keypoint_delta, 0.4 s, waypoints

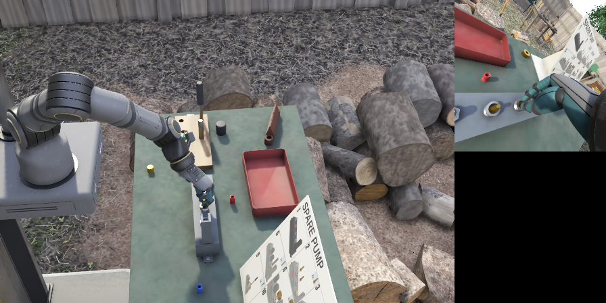R -76 1112 1000, 0 100 1, 77 1 -64, 0, tips 13 33 105, 20 45 105, 6 47 105. Base. Camera 1194, -1 68 73, 100 1 0

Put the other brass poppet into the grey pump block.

R500503500503500498496500504t500505498i499499499m500496498 B500500500
